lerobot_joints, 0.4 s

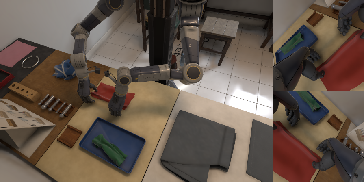R joints 49 56 -83 89 51 -73 29, 506 -176 24, -28 6 -96, 95 17 -27, 46, tips 15 16 125, 20 77 126, 4 77 125, -13 78 122, -28 79 109. L joints 18 58 -78 80 44 -75 48, 511 -2 24, -28 -4 -96, -94 22 26, 46, tips 15 -17 124, 21 -77 125, 4 -77 125, -13 -77 122, -27 -80 109. Torso joints 563. Base. Camera 851 358 800, -49 -33 -81, -45 89 -9
{"right_j1.pos": 49.4, "right_j2.pos": 56.3, "right_j3.pos": -83.4, "right_j4.pos": 89.4, "right_j5.pos": 51.0, "right_j6.pos": -73.4, "right_j7.pos": 29.3, "right_grip.pos": 48, "right_thumb_x.pos": 15.1, "right_thumb_y.pos": 16.3, "right_thumb_z.pos": 124.6, "right_index_x.pos": 20.5, "right_index_y.pos": 77.1, "right_index_z.pos": 125.7, "right_middle_x.pos": 3.8, "right_middle_y.pos": 77.4, "right_middle_z.pos": 125.2, "right_ring_x.pos": -12.7, "right_ring_y.pos": 77.5, "right_ring_z.pos": 121.7, "right_little_x.pos": -27.6, "right_little_y.pos": 79.1, "right_little_z.pos": 109.3, "left_j1.pos": 17.7, "left_j2.pos": 57.6, "left_j3.pos": -77.9, "left_j4.pos": 79.5, "left_j5.pos": 44.0, "left_j6.pos": -75.4, "left_j7.pos": 47.5, "left_grip.pos": 47, "left_thumb_x.pos": 15.0, "left_thumb_y.pos": -16.5, "left_thumb_z.pos": 124.0, "left_index_x.pos": 20.8, "left_index_y.pos": -76.8, "left_index_z.pos": 124.8, "left_middle_x.pos": 4.1, "left_middle_y.pos": -77.2, "left_middle_z.pos": 125.2, "left_ring_x.pos": -12.6, "left_ring_y.pos": -77.1, "left_ring_z.pos": 122.0, "left_little_x.pos": -27.3, "left_little_y.pos": -79.6, "left_little_z.pos": 109.4, "t1.pos": 562.7, "forward.pos": 0.0, "left.pos": 0.0, "turn_left.pos": 0.0}

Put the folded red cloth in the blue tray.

{"right_j1.pos": 50.6, "right_j2.pos": 55.3, "right_j3.pos": -83.5, "right_j4.pos": 90.7, "right_j5.pos": 47.9, "right_j6.pos": -70.4, "right_j7.pos": 29.8, "right_grip.pos": 47, "right_thumb_x.pos": 14.8, "right_thumb_y.pos": 15.6, "right_thumb_z.pos": 124.5, "right_index_x.pos": 20.4, "right_index_y.pos": 77.3, "right_index_z.pos": 125.7, "right_middle_x.pos": 3.7, "right_middle_y.pos": 77.2, "right_middle_z.pos": 125.7, "right_ring_x.pos": -12.3, "right_ring_y.pos": 77.3, "right_ring_z.pos": 122.1, "right_little_x.pos": -27.1, "right_little_y.pos": 79.1, "right_little_z.pos": 108.8, "left_j1.pos": 18.7, "left_j2.pos": 57.0, "left_j3.pos": -78.4, "left_j4.pos": 81.0, "left_j5.pos": 40.3, "left_j6.pos": -72.9, "left_j7.pos": 48.8, "left_grip.pos": 47, "left_thumb_x.pos": 14.9, "left_thumb_y.pos": -16.8, "left_thumb_z.pos": 123.9, "left_index_x.pos": 20.8, "left_index_y.pos": -76.5, "left_index_z.pos": 124.8, "left_middle_x.pos": 4.1, "left_middle_y.pos": -76.7, "left_middle_z.pos": 125.3, "left_ring_x.pos": -12.6, "left_ring_y.pos": -77.3, "left_ring_z.pos": 122.0, "left_little_x.pos": -27.1, "left_little_y.pos": -79.6, "left_little_z.pos": 109.5, "t1.pos": 562.7, "forward.pos": 0.0, "left.pos": 0.0, "turn_left.pos": 0.0}
